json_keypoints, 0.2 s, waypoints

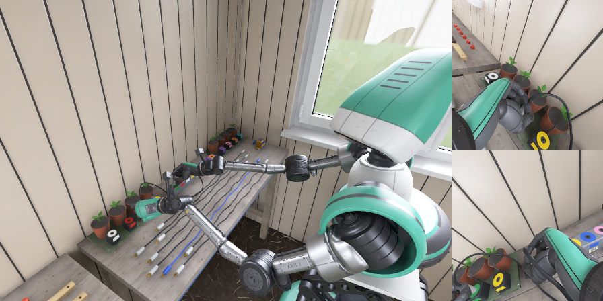R 774 60 79, 43 74 -52, 85 -52 -4, 0, tips 18 40 107, 19 53 108, 7 45 63, -10 44 56, -22 42 51. L 779 228 72, 75 -41 -53, -47 -88 2, 0, tips 18 -40 105, 20 -53 106, 7 -45 63, -11 -44 55, -22 -42 50. Base. Camera 144 680 734, 44 -75 -50, -85 -52 3
{"right": {"points": [722.4, -29.2, 140.7, 765.3, 65.0, 79.2, 782.4, 54.6, 78.5], "thumb": [17.9, 40.2, 106.8], "index": [18.9, 53.2, 108.1], "middle": [6.6, 44.8, 62.6], "ring": [-10.2, 43.6, 55.9], "little": [-22.1, 41.8, 50.9]}, "left": {"points": [689.9, 277.1, 135.5, 774.7, 219.2, 72.4, 784.0, 236.9, 72.0], "thumb": [18.4, -39.8, 105.5], "index": [19.5, -52.7, 105.7], "middle": [6.6, -44.8, 62.6], "ring": [-10.5, -43.6, 55.4], "little": [-21.9, -41.8, 50.3]}, "base": [0.0, 0.0, 0.000]}

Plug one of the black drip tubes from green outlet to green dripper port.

{"right": {"points": [728.7, -27.4, 123.2, 771.0, 66.4, 60.7, 788.1, 56.0, 59.8], "thumb": [23.0, 68.3, 82.6], "index": [26.1, 26.6, 84.8], "middle": [6.6, 45.3, 62.2], "ring": [-10.3, 43.6, 55.8], "little": [-22.0, 41.8, 50.6]}, "left": {"points": [693.3, 279.7, 115.3, 776.7, 222.4, 50.0, 785.9, 240.1, 49.3], "thumb": [22.6, -68.2, 82.5], "index": [25.2, -27.5, 85.8], "middle": [6.6, -44.7, 62.7], "ring": [-10.8, -43.8, 55.2], "little": [-21.3, -41.8, 50.3]}}
